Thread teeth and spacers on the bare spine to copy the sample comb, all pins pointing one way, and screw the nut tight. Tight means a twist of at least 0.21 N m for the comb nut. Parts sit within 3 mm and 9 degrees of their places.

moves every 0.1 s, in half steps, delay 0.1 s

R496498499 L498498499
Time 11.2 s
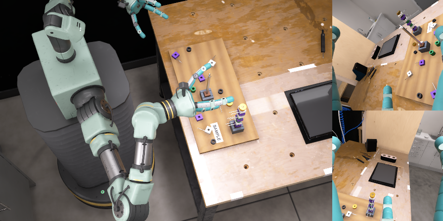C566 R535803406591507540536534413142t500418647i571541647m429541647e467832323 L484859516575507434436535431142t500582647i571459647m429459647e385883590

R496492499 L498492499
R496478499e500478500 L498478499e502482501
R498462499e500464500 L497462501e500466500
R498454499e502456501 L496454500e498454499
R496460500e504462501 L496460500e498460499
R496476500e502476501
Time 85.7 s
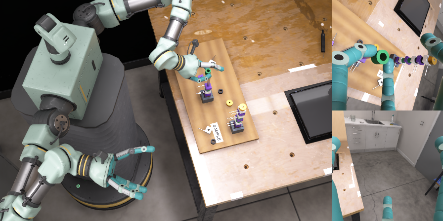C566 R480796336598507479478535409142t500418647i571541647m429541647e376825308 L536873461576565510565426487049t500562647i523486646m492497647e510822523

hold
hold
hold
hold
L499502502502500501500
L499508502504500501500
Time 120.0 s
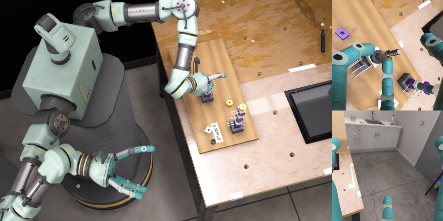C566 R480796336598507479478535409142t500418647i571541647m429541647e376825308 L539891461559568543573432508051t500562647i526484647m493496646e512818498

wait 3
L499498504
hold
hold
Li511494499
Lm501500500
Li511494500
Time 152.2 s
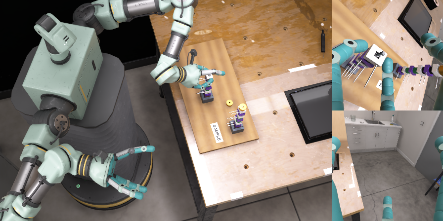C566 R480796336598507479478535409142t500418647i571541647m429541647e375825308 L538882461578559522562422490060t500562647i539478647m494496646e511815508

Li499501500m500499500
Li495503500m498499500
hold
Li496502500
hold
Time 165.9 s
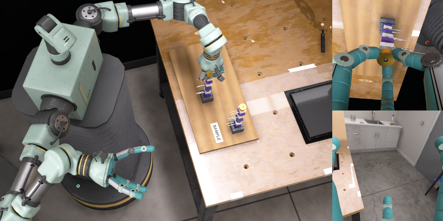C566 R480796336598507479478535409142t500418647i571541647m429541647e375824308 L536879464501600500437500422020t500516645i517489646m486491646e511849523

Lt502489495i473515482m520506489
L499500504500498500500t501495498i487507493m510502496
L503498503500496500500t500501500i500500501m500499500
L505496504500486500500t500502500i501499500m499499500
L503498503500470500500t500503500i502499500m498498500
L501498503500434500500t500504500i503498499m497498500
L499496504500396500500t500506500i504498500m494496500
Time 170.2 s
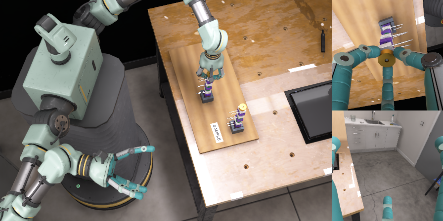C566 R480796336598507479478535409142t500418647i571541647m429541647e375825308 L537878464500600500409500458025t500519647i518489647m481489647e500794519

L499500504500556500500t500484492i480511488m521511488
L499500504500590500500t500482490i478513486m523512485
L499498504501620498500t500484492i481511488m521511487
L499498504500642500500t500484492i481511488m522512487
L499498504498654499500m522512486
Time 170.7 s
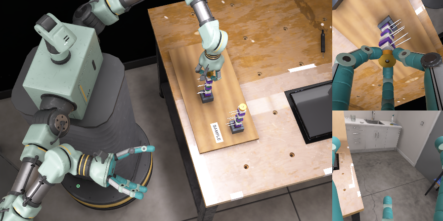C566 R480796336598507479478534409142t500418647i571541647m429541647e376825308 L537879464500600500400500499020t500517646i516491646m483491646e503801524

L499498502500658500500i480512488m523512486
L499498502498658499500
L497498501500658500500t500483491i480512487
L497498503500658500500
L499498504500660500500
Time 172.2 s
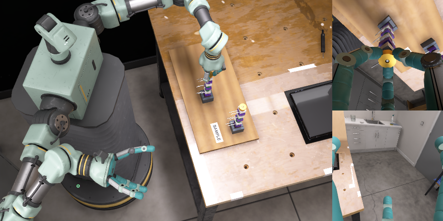C566 R480796336598507479478534409142t500418647i571541647m429541647e376825308 L537879464500600500600500499020t500517646i516492646m483491646e510832528

L499498504500658500500
L497498503500660500500
L497498503500660500500
L497498503498658499500
L499498504500654500500
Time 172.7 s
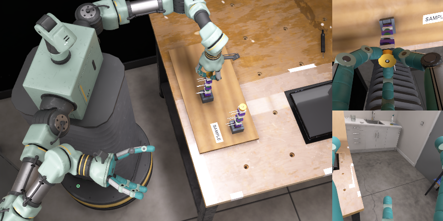C566 R480796336598507479478535409142t500418647i571541647m429541647e376825308 L537879464500600500547500412020t500517646i516492646m483491646e511841526

L499498504500654500500
L499498502500652500500
L499498502500620500500
L499498502500574500500
hold
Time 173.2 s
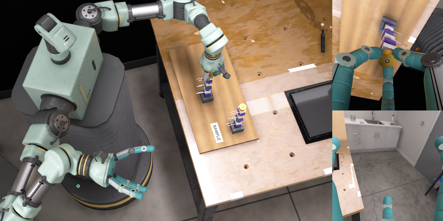C566 R480796336598507479478535409142t500418647i571541647m429541647e376825308 L537879464500600500450500413020t500517646i516492646m483491646e511848523

hold
Lm523514485
hold
Lt500485493i482510490m520512488
Lt500494497i492504496m509505495
L497496503498496499500t500501500i501500500m500499500
L497496503498484499500t500502500i502499500m499499500e500490504
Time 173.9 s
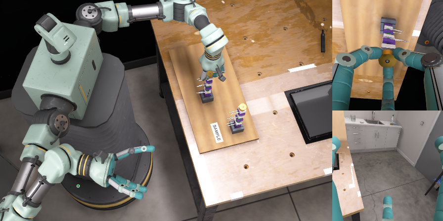C566 R480796336598507479478534409142t500418647i571541647m429541647e376825308 L537879464500600500438500421021t500518646i516491646m482491646e511849522

L499498504500468500500t500503500i503499500m498499500
L499498504500432500500t500504500i503498500m497498500
L499498504500394500500t500506500i504497500m496497500
L499496504500364500500
L497496503500348500500
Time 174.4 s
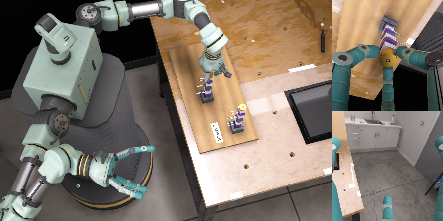C566 R480796336598507479478535409142t500418647i571541647m429541647e376825308 L537879464500600500472500404032t500524646i521489646m478488647e511846524

L499496502500342500500i502499501e498454512
L499496502500340500500t500501501
L499498502500340500500
L499498504501340498500i500499500
L497498503501340498500
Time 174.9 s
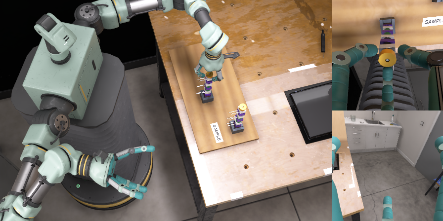C566 R480796336598507479478535409142t500418647i571541647m429541647e376825308 L537879464499600500570501429037t500527647i523487647m477487647e510836527

L497496503501340498500
L499496504498342499500e494458504
L499496504498344499500
L499498504498344499500
L499496502500342500500
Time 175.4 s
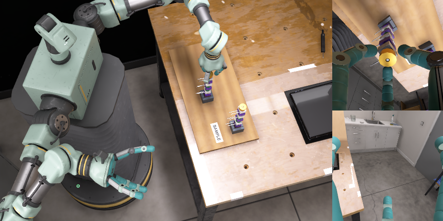C566 R480796336598507479478535409142t500418647i571541647m429541647e376825308 L537879464500600500596500527037t500527647i523487647m477487647e509826529

L499496502500342500500
L499496502500340500500
L499498504500340500500
L499498504500340500500
L497498503500340500500
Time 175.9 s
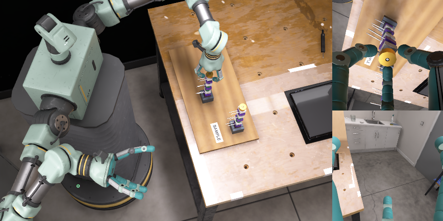C566 R480796336598507479478535409142t500418647i571541647m429541647e375825308 L537879464500600500523500597037t500527647i523487647m477487647e507816528

L497496503498340499500
L497496503498340499500
L499496504498340499500
L499498502500340500500
L499498502500340500500
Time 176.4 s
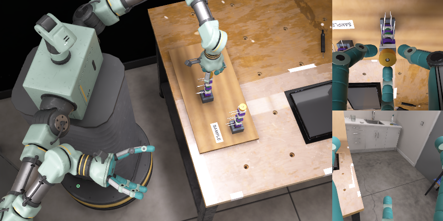C566 R480796336598507479478534409142t500418647i571541647m429541647e375825308 L537879464500600500425500566037t500527647i523487647m477487647e505806526

L499498504500340500500
L499496504500340500500
L499496504500374500500
L499496504498420499500
hold
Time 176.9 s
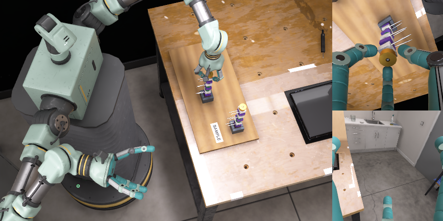C566 R480796336598507479478535409142t500418647i571541647m429541647e375825308 L537879464500600500404500472037t500527647i523487647m477487647e501795520

hold
L499498504500496500500
hold
hold
L497498501500502500500t500497500i498501500m502501500
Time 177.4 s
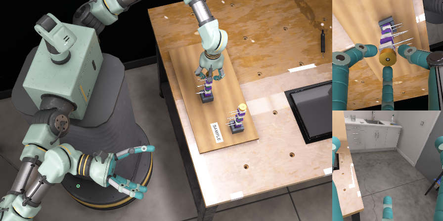C566 R480796336598507479478534409142t500418647i571541647m429541647e375825308 L537879464500600500407500462037t500527647i523487647m477487647e501794519

L497498501500506500500t500494500i496503500m504502500e507514505
L497498501500510500500i496503500e510522508
L499500504500516500500t500494500i496503500m504503500e512528513
L499500504500532500500t500495500i495503500m504503500e516542519
L499500504500554500500i495503500m504503500
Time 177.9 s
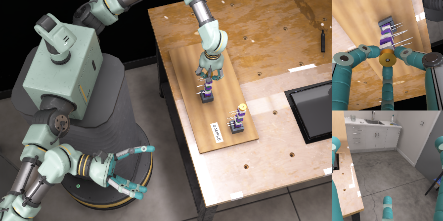C566 R480796336598507479478535409142t500418647i571541647m429541647e375825308 L537879464500600500405500468026t500520647i519489647m481489647e501796521

L499500504500588500500t500495498i495503498m505503498
L499500504500618500500t500487493i485509491m516508491
L499500504498640499500t500482490i479512486m523512486
L499498502498650499500t500486493i483510490m520509489
L499498502498654499500i485509491m519509490
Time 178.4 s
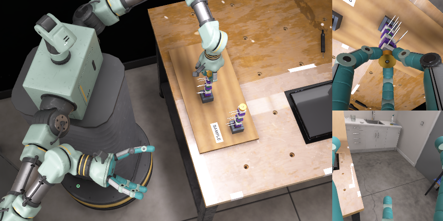C566 R480796336598507479478535409142t500418647i571541647m429541647e375825308 L537879464500600500406500534020t500517646i515491646m482491646e504805525

L499496502500656500500i484509490m519510489
L497498503500656500500m520510489
L497498503500656500500
L497498501500656500500
L499498502500656500500
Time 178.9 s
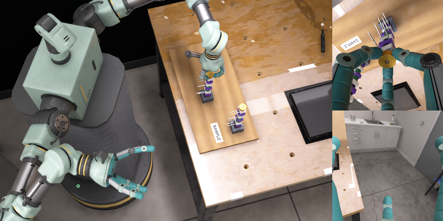C566 R480796336598507479478534409142t500418647i571541647m429541647e375825308 L537879464500600500482500598020t500517646i515491646m482490646e507816528

L499498502500656500500
L499498504498656499500t500486493i482509490m520511488
L497498503498656499500
L497498503498656499500
L497498503501656498500
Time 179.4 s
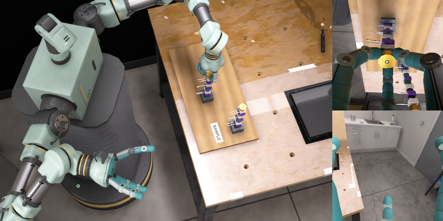C566 R480796336598507479478535409142t500418647i571541647m429541647e375825308 L537879464500600500576501565020t500517646i515491646m482491646e509825529

L499498504501656498500
L497498501501656498500
L497496501500656500500
L497498501500656500500
L499498504500656500500
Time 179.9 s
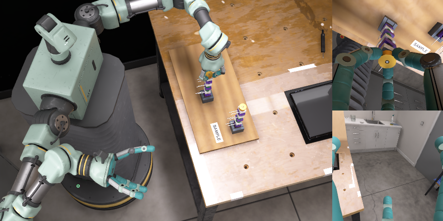C566 R480796336598507479478535409142t500418647i571541647m429541647e375825308 L537879464500600500594500466020t500517646i515491646m482491646e510835528

L499498504500656500500e502536488
L499498504500656500500e502522490
Re500498500 L499498504500656500500m521510488e501516492
L499498502500656500500
L497498503500658500500
